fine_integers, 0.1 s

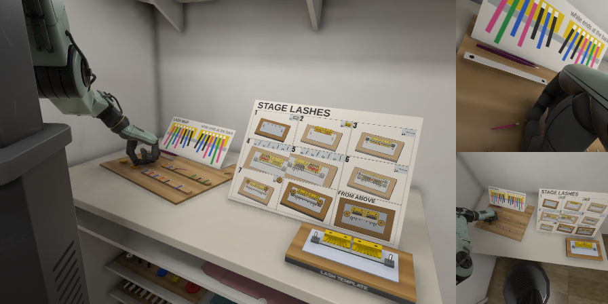R 622 -53 6, 2 -3 -100, 32 -95 3, 0, tips 22 48 129, 25 64 131, 8 52 83, -13 48 74. Base. Camera -353 -259 384, 94 -8 -32, -8 -100 3
62229,-5267,576,30672,5101,177,0,2197,4779,12882,2502,6350,13056,797,5245,8342,-1347,4846,7432,0,0,0

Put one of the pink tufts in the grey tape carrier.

62235,-5254,548,30670,5104,171,0,2201,5008,12738,2525,6088,12903,793,5239,8088,-1348,4954,7181,0,4,3
